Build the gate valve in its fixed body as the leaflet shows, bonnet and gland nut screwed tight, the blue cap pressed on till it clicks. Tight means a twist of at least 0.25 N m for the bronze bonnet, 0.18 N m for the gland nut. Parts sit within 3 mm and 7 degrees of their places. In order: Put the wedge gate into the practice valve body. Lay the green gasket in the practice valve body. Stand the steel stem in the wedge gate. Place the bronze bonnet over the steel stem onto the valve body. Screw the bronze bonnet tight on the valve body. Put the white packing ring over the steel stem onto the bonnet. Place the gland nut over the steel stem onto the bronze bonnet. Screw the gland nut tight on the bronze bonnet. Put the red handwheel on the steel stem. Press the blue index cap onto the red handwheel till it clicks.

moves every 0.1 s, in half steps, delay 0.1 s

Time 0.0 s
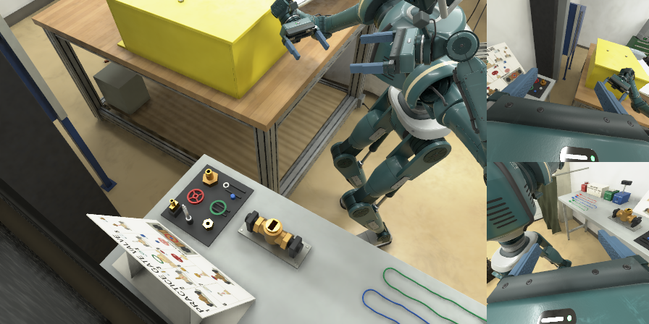C553 R539700510545530416414489450110e557733593 L555643433409525534536503593110e630678363

hold
B501501501
B504505505
B508511511
B511516516
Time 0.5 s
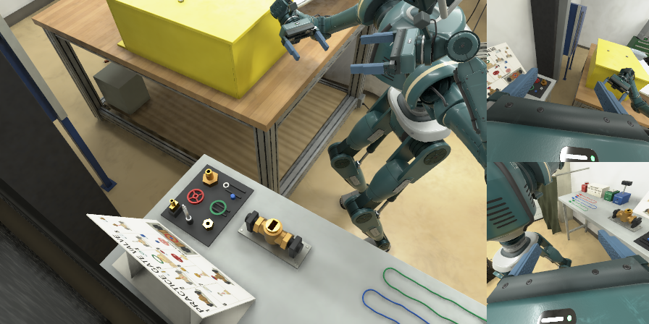C553 R538700508546530416415489449110e556733592 L554643431409525533535504594110e630678362

B515521520
B518525525
B521529529
B523532532
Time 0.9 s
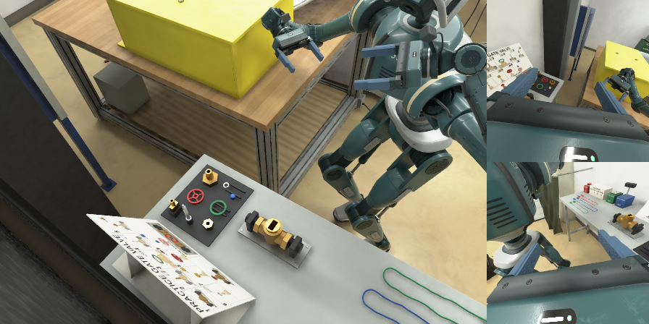C553 R531701489552530420419489443110e542733574 L553643414407525526528503596110e634678350

B524535534
B525537536
B526538538
B527538538
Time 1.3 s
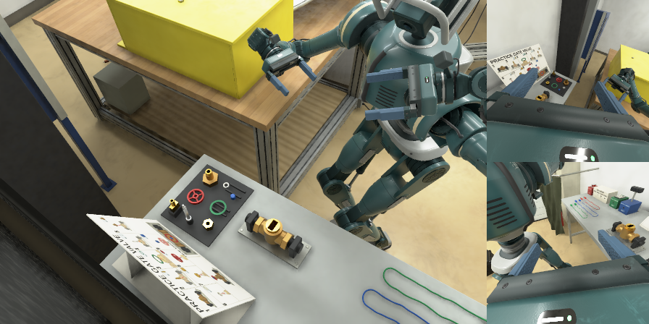C553 R525700466560530426425489435110e530733555 L554643393405525517519503598110e640678339

B527538538
B526537536
B524535535
B522532532
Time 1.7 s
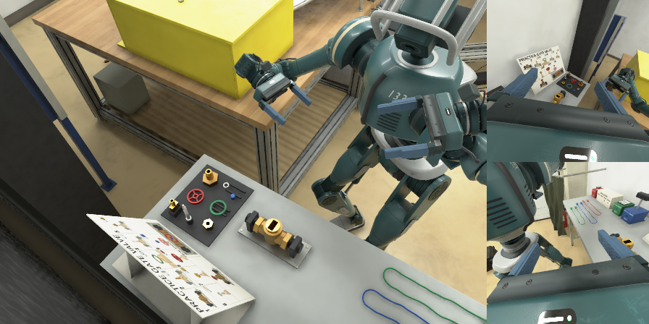C553 R520701434568530434433489426110e512733519 L558643365403525506507503600110e651678321

B520529529
B518525525
B515520521
B511515516
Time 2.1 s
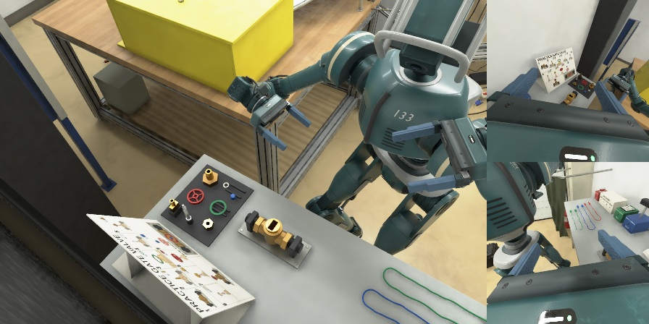C553 R519701414573530439439489421110e505733498 L563643348403525498499503600110e658678311

B508511510
B504506505
hold
hold
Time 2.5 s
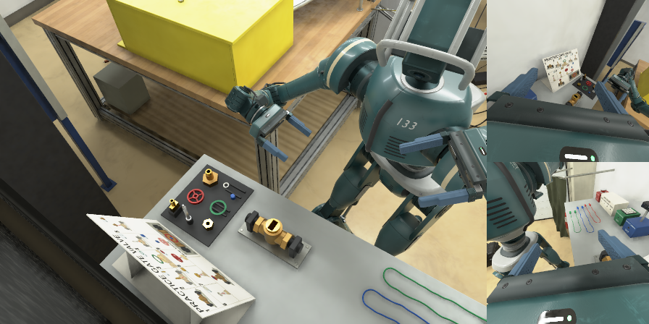C553 R519701409575530441441489420110e503733493 L564643344403525496497503600110e661678309

hold
hold
R496500500500502500500
R471496507502510499500
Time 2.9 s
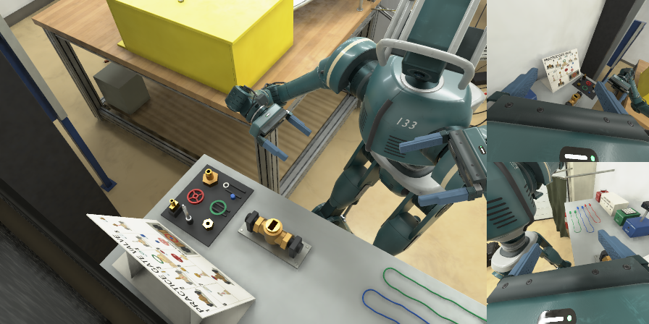C553 R519700409574530440440489420110e503733493 L564643344403525496497503600110e661678309

R445494513504518500460
R428502509508526499460
R420514499508534499460
R413526492508536499460
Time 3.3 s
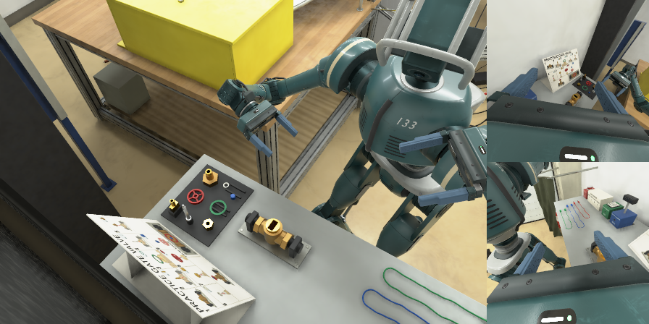C553 R507701411565532431429493430091e503730497 L564643344403525496497503600110e661678309

R405534488511538500460
R397540485511538500460
R395544486509538501463
R393544486508540499500
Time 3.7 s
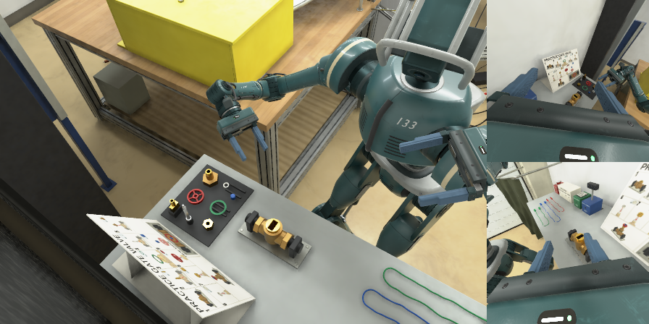C553 R486708408544538418413497452055e503728501 L564643344403525496497503600110e661678309

R393544486510540498500
R393542484511540500500
R393544484511538500500
R393544486509538501500
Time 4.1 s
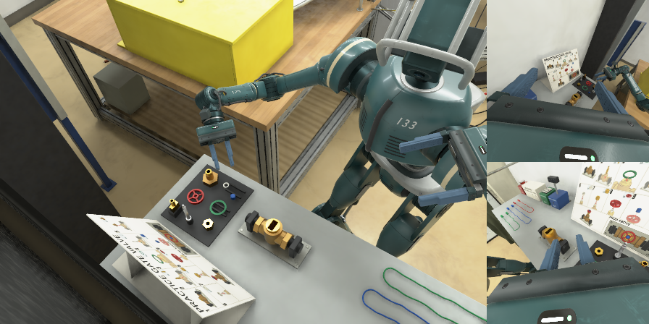C553 R464718405520544412402500478032e502727500 L564643344403525496497503600110e661678309

R394544488509540501500
R394542488508540499500e487498468
R395542490510540498500e485498463
R399542490511540500500
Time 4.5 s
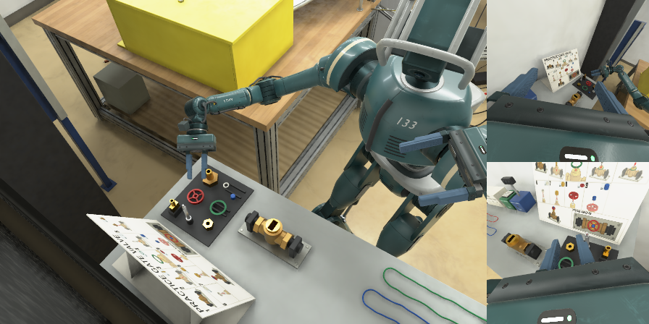C553 R441727403496550413400502506032e499726495 L564643344403525496497503600110e661678309

R408538491509538501500
R422534492507532502500
R435534493506524500500
R459534495
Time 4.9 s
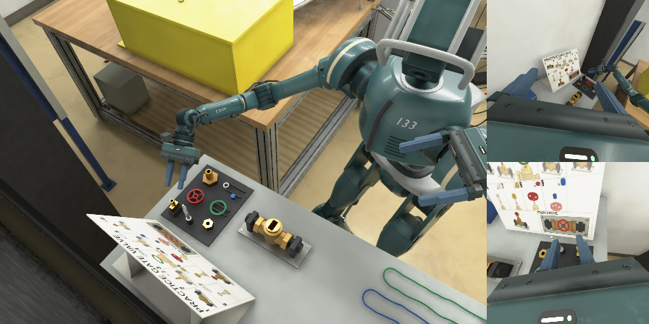C553 R423735401475555420405500531032e496725487 L564643344403525496497503600110e661678309

R481532497
R495520498501502502500
R499508498
hold
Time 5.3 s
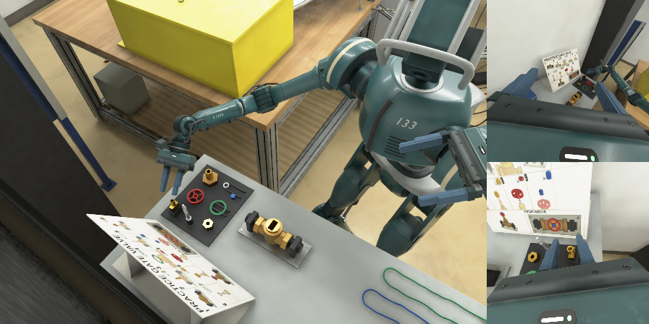C553 R419741401472556422406500534032e496725484 L564643344403525496497503600110e661678309

hold
R501514497499500498500
R502530495
R501536491
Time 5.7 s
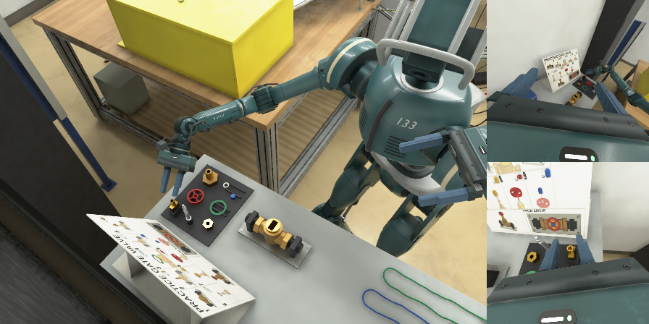C553 R419743400472556422406501534032e496726483 L564643344403525496497503600110e661678309

R499532492
R499528492
R500526494
R499516496
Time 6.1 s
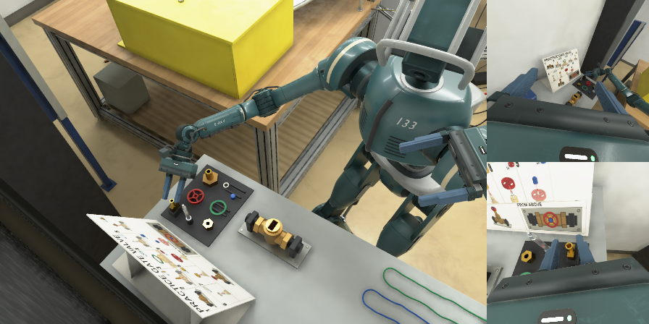C553 R419750399472556422406501534032e497728481 L564643344403525496497503600110e661678309

R499506498
hold
R500498500500500500475
R500500500
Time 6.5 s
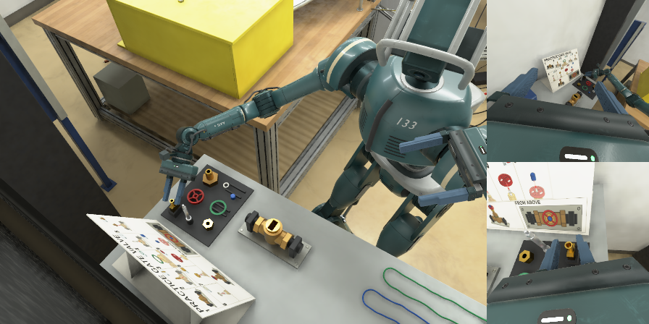C553 R419751398472556422406501534027e497728481 L564643344403525496497503600110e661678309

hold
hold
hold
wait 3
R500478500
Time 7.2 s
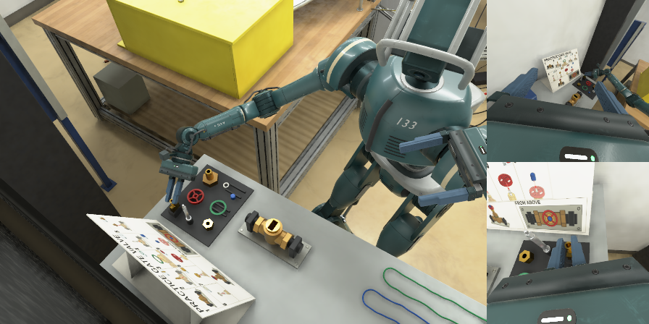C553 R419751398472556422406501534013e497728481 L564643344403525496497503600110e661678309

R499454498
R499428498
R502414499
R506400500e484470502
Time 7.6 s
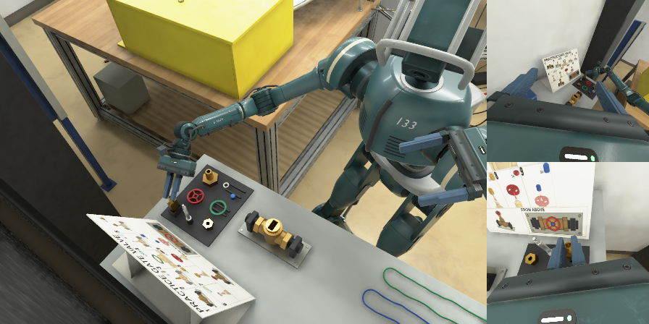C553 R419743398472556422406501534013e495725481 L564643344403525496497503600110e661678309

R519398494
R549414483
R578442474
R598472465
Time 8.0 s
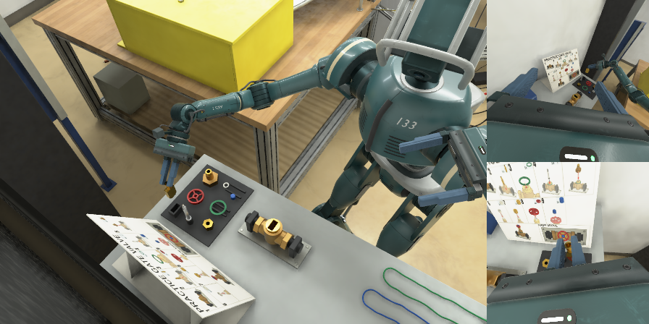C553 R426721396472556422406500534013e493720485 L564643344403525496497503600110e661678309

R604490463
R607502462
R606504464
R606504464e515526494
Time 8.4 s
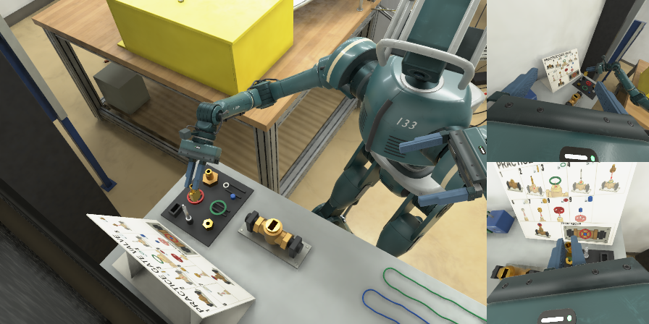C553 R448719388472556422406500535013e496725488 L564643344403525496497503600110e661678309

R607502462e513526484
R607502462e513524478
R607502462e510524472
R606502462e511524463
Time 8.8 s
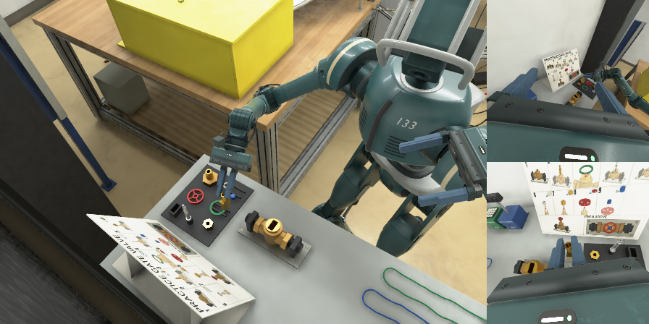C553 R468720381472556422406500535013e499729485 L564643344403525496497503600110e661678309

R604504465
R599506467
R585512471
R557522480
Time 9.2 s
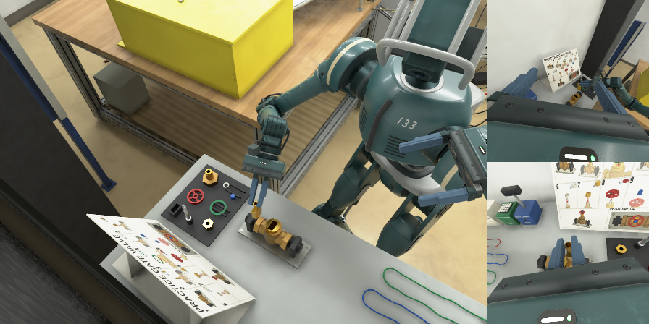C553 R492721373472556422406500535013e502735475 L564643344403525496497503600110e661678309

R529532491
R510524498
R504508499
hold
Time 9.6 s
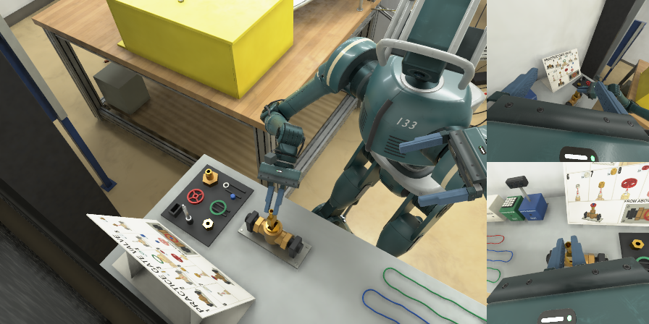C553 R498726371472556422406500534013e505738475 L564643344403525496497503600110e661678309

R500500500
hold
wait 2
R498500501
hold
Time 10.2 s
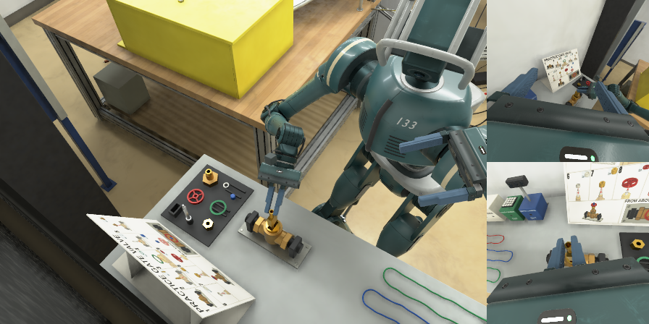C553 R498726371472556422406500534013e505738475 L564643344403525496497503600110e661678309

hold
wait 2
R502504499
R501508497
R501508497
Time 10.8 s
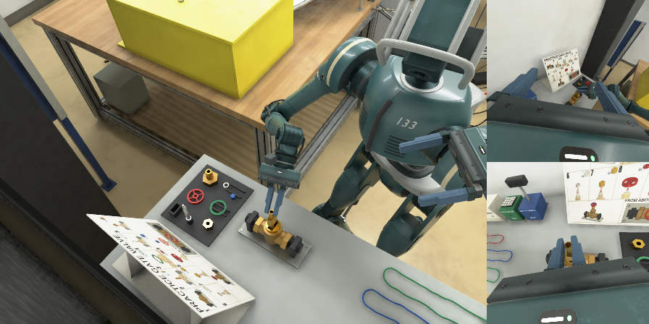C553 R498727371472556422406500534013e505739475 L564643344403525496497503600110e661678309

R500508500
R500510500
R500510500
R500510500
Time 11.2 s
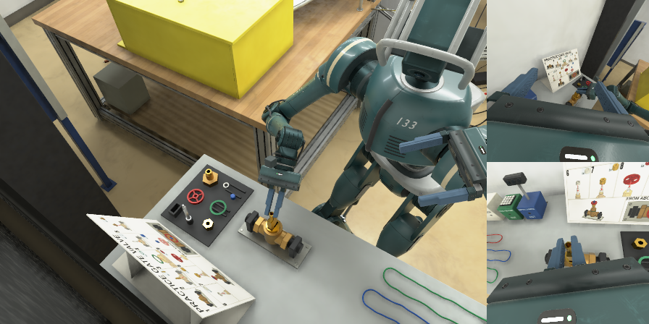C553 R498729371472556422406500534013e506739476 L564643344403525496497503600110e661678309

R500510500
R501510502
R501510502
R500510500
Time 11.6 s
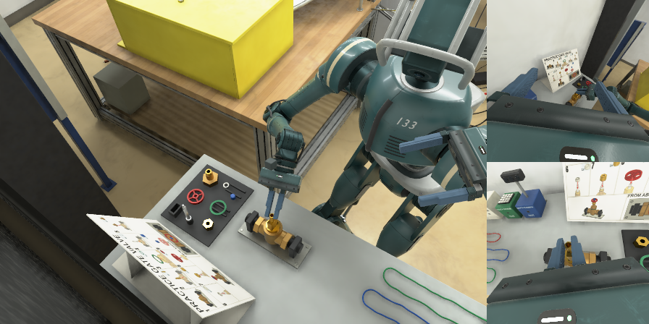C553 R498732371472556422406500534013e507740477 L564643344403525496497503600110e661678309

R500510500
R500510500
R500510500
R500510500
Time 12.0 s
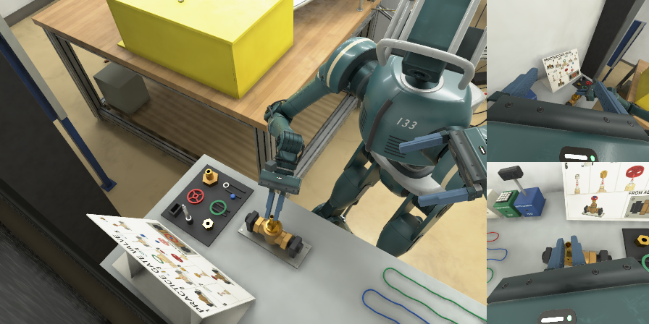C553 R498734371472556422406500534013e508741478 L564643344403525496497503600110e661678309

R502510499
R502510499
R500510500
R500510500
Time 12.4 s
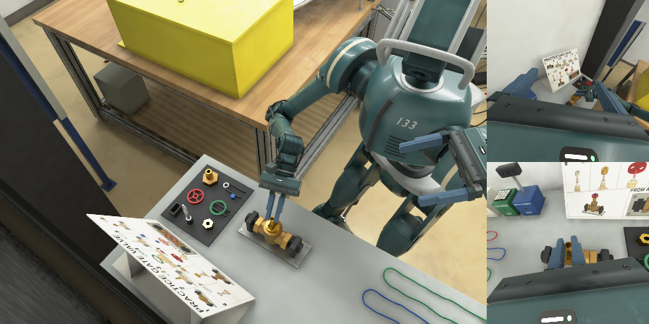C553 R498736371472556422406500534013e509742479 L564643344403525496497503600110e661678309

R501510502
R501510502
R500510500
R500510500
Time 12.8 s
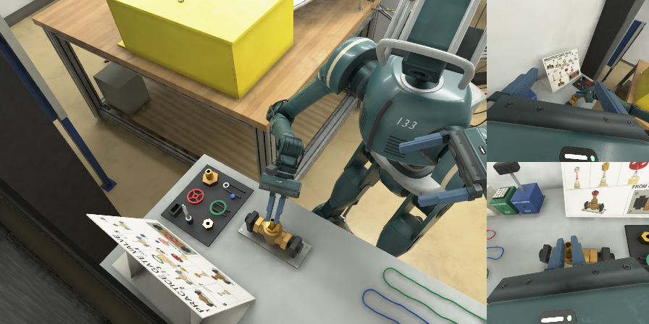C553 R498738371472556422406500534013e509743480 L564643344403525496497503600110e661678309

R500508500
R500508500
R500510500
R500510500
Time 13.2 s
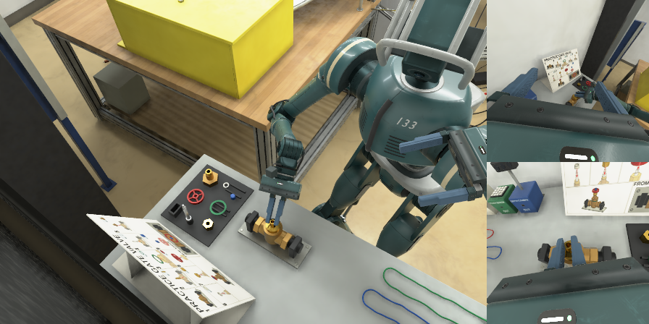C553 R498740371472556422406500534013e510743480 L564643344403525496497503600110e661678309

R500510500
R500510500
R501508502
hold
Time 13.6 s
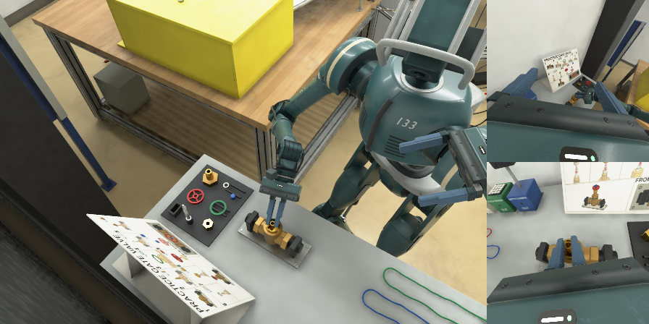C553 R498743371472556422406500534013e511744481 L564643344403525496497503600110e661678309

R500500500
hold
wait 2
R500500500500500500515
R500500500500500500513
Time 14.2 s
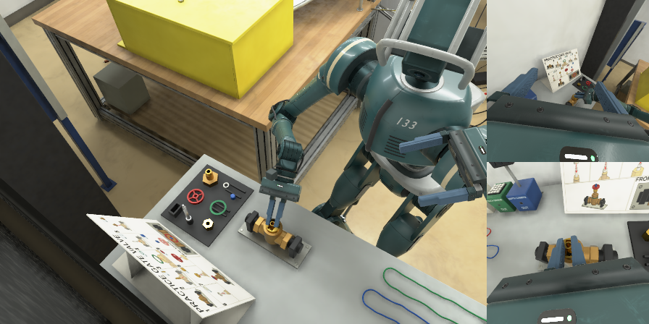C553 R498743371472556422406500534019e511744481 L564643344403525496497503600110e661678309

hold
hold
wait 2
R477490518504504499540
R449482535509510496540
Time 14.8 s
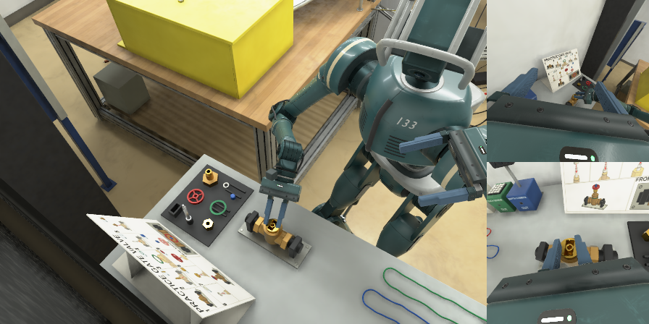C553 R498743371472556422406500534026e511743482 L564643344403525496497503600110e661678309

R426488551513514495540
R413506562512516493534
R408520567512514493500
R408526567512514493500
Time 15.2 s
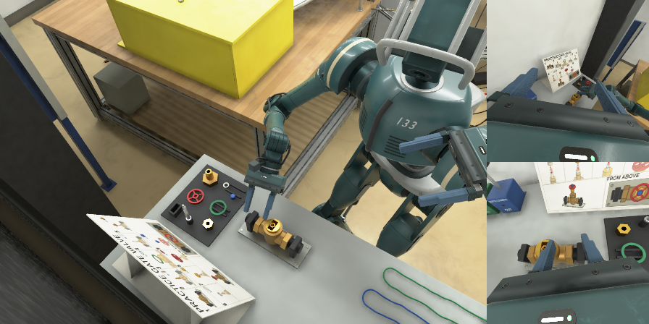C553 R484741381467563430410501543054e507739487 L564643344403525496497503600110e661678309

R408534567515516494500
R412542565515516494500
R420544558513514495500
R433544548509512494500
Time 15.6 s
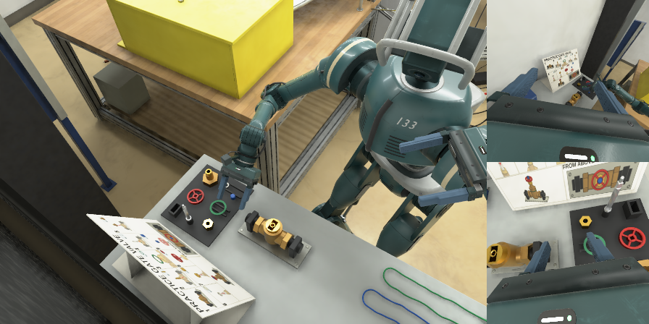C553 R462750397463572442416500553070e505733497 L564643344403525496497503600110e661678309

R459542531506508498500
R482536516
R497522503
R500508500
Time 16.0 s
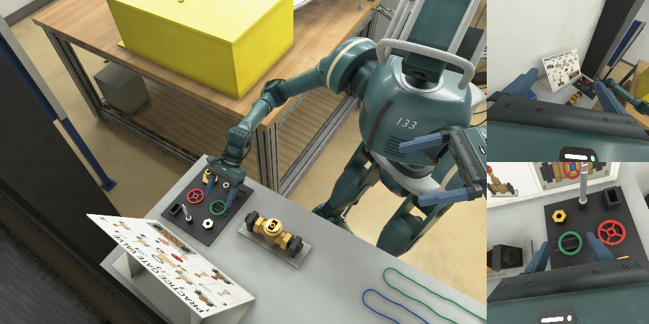C553 R455757402462575446418500557070e506733499 L564643344403525496497503600110e661678309

hold
hold
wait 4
R497514493499500498500
R495528487
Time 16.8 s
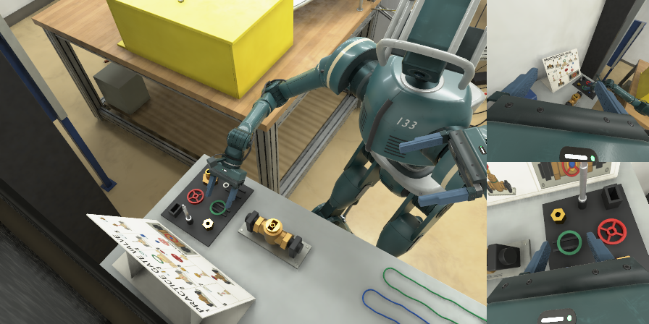C553 R455758402462575446418499557070e506734498 L564643344403525496497503600110e661678309

R493532488
R494526490
R495514493
hold
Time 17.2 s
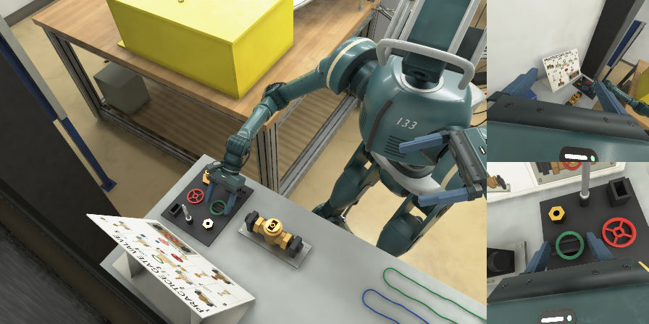C553 R454764400462575446418500557070e507735496 L564643344403525496497503600110e661678309

R500500500
R500500500500500500480
hold
hold
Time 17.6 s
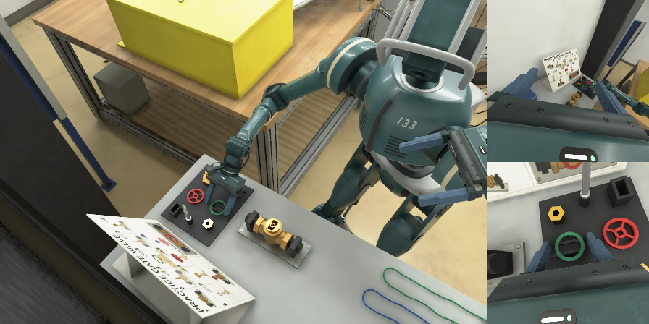C553 R453765399462575446418500557060e507736496 L564643344403525496497503600110e661678309

hold
hold
hold
R500500500500500500494
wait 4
R510474494
R522448485
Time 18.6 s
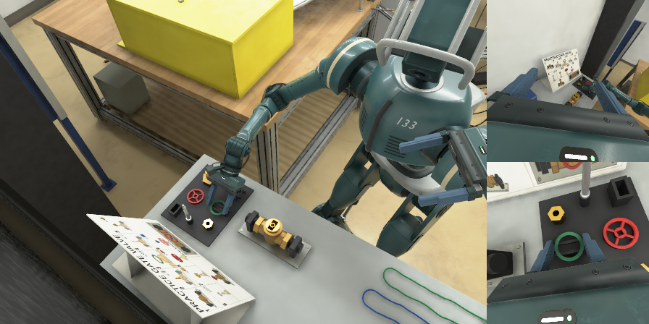C553 R453765399462575446418500557055e506735495 L564643344403525496497503600110e661678309

R541432473500498500500
R560432461500496500500
R572434454500496500500
R575438451500496500500
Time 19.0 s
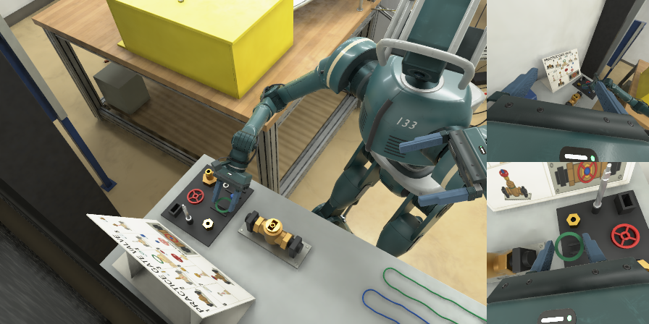C553 R462752394463575445417500556055e504734492 L564643344403525496497503600110e661678309

R579446449502496499500
R582454446502496499500
R587468444500496500500
R587482444500496500500
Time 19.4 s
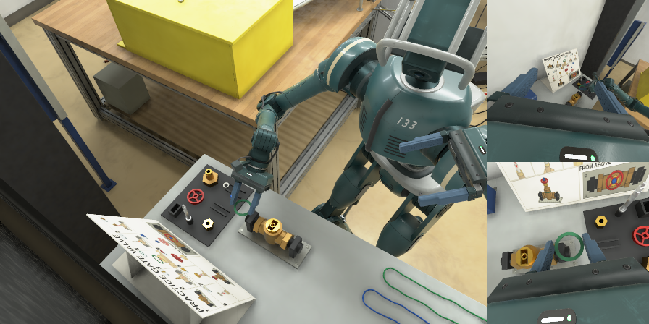C553 R481739382464575445416500554055e502735476 L564643344403525496497503600110e661678309

R583494448500496500500
R570504455500496500500
R545520472
R519532488
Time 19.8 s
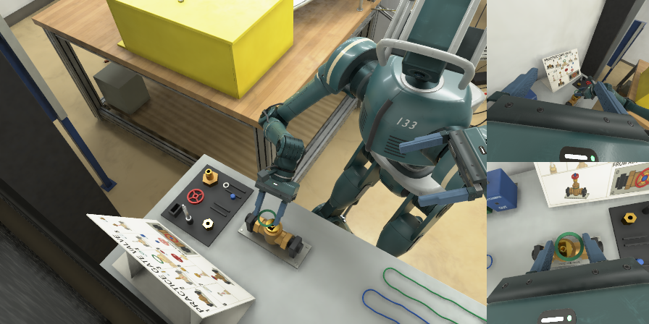C553 R496738372465575444414499552055e503736466 L564643344403525496497503600110e661678309

R504526499
hold
hold
hold
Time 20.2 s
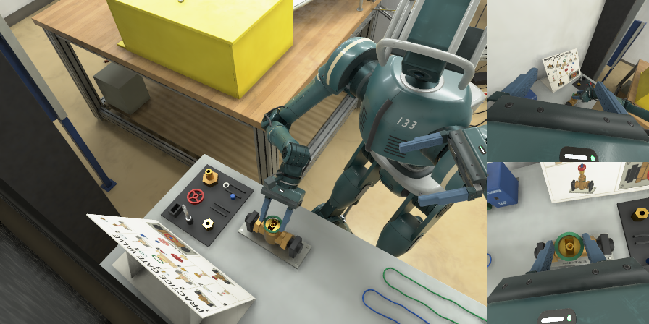C553 R498743371466575444414499551055e505738466 L564643344403525496497503600110e661678309

R500502500
R500504500
R500506500
R500508500
R500510500
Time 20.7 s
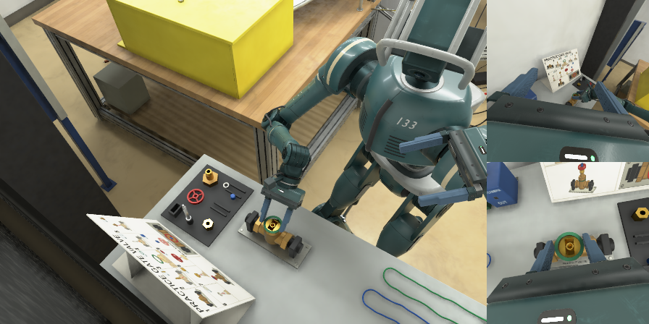C553 R498744371466575444414499552055e505739467 L564643344403525496497503600110e661678309

R500510500
R500510500
R500510500
R500508500
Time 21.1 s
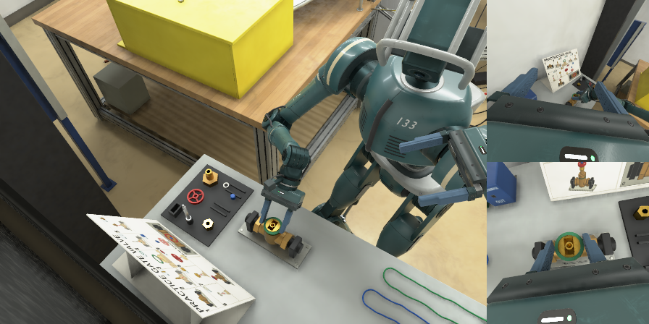C553 R498745371466575444414499552055e506739467 L564643344403525496497503600110e661678309

hold
hold
hold
R500500500500500500514
R500500500500500500513
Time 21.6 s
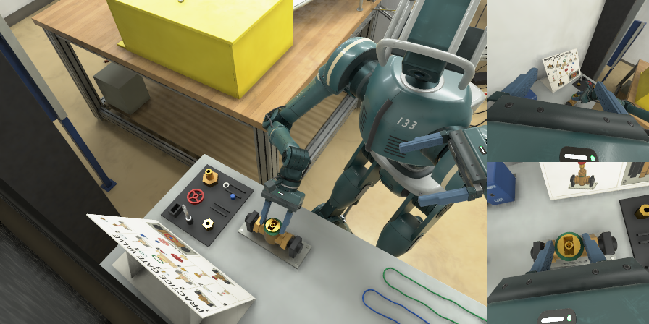C553 R498747371466575444414499551055e506740468 L564643344403525496497503600110e661678309

hold
hold
hold
hold
R497478519496498501500
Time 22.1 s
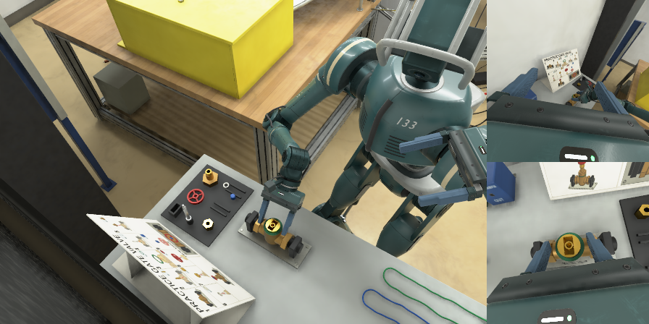C553 R498747371466575444414499551068e506740468 L564643344403525496497503600110e661678309

R486460536494496502462
R453464544493494503500
R422478542489494504500
R403492536490494506500
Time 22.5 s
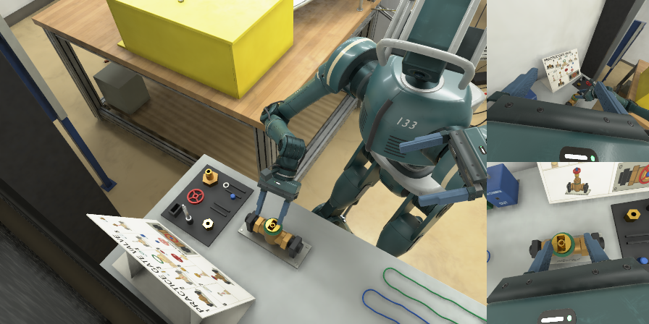C553 R491740378466572439413500549051e503736479 L564643344403525496497503600110e661678309

R399500532491494506500
R396504530493496503500
R396504530491496504500
R398502530491494506500
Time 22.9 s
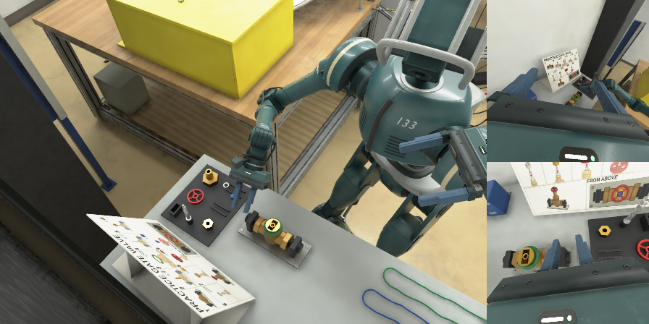C553 R470740385467567433411501545030e502731491 L564643344403525496497503600110e661678309

R398502530491494506500
R397502528491496504500
R398504530491496504500
R409506525491496506500
